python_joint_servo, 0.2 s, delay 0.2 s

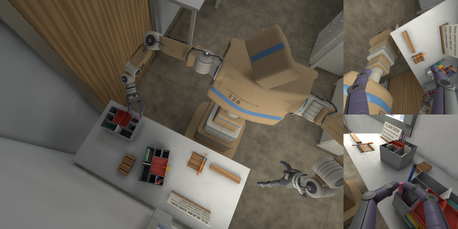R joints 103 97 -140 81 -3 49 139, 360 -523 140, 65 59 -48, 73 -67 15, 10, tips 0 -13 146, 0 14 146. L joints 136 31 -110 91 -84 51 -56, 370 211 383, -9 -27 -96, 90 -43 3, 126, tips 0 75 146, 0 -74 147. Torso joints 533. Base. Camera 592 -175 1316, -27 -14 -95, -45 89 0
right.servo_j([1.792, 1.688, -2.444, 1.417, -0.051, 0.860, 2.422])
right.gripper.move(0.010)
right.move_thumb(0.000, -0.013, 0.146)
right.move_index(0.000, 0.014, 0.146)
left.servo_j([2.378, 0.544, -1.917, 1.582, -1.463, 0.891, -0.979])
left.gripper.move(0.126)
left.move_thumb(0.000, 0.075, 0.146)
left.move_index(0.000, -0.074, 0.147)
torso.move(0.533)
base.move(0.000, 0.000, 0.000)

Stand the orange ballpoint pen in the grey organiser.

right.gripper.move(0.022)
right.move_thumb(0.000, -0.020, 0.146)
right.move_index(0.000, 0.019, 0.146)
